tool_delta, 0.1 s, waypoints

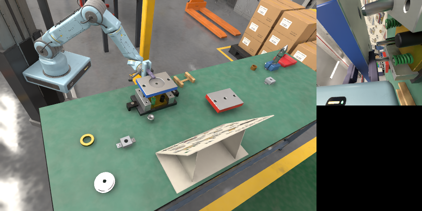R 54 643 747, 55 -1 -84, 1 100 0, 22. Camera 765, 10 74 66, 99 -13 0

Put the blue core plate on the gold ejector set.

R501504501503500500488
